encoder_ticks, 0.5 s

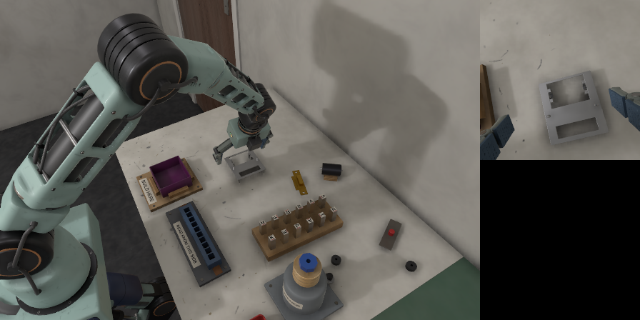R joints 3 44 25 98 12 36 -86, 519 256 76, -3 42 -91, 100 4 -2, 133. Torso joints 312. Base. Camera 275 -428 779, 23 66 -71, 92 -39 -6
2081,2551,2335,3164,2185,2462,1064,133,312,0,0,2048

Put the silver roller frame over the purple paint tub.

2078,2568,2328,3137,2178,2467,1065,133,312,0,0,2048
